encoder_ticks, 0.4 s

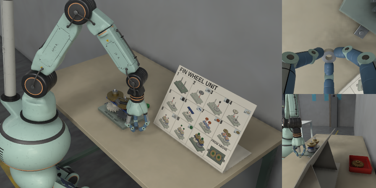R joints 49 20 120 12 35 -59, 254 -314 901, 0 0 -100, 100 1 0, 21, tips 0 -19 146, 16 9 146, -16 9 145. Torso joints 254. Base. Camera -530 -1317 1883, 53 66 -54, 78 -62 1
2605,2278,3410,2183,2447,1379,21,0,-19,146,16,9,146,-16,9,145,254,0,0,2048

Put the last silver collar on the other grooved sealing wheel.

2566,2096,3492,2155,2541,1451,6,0,-12,143,7,4,142,-7,4,142,254,0,0,2048
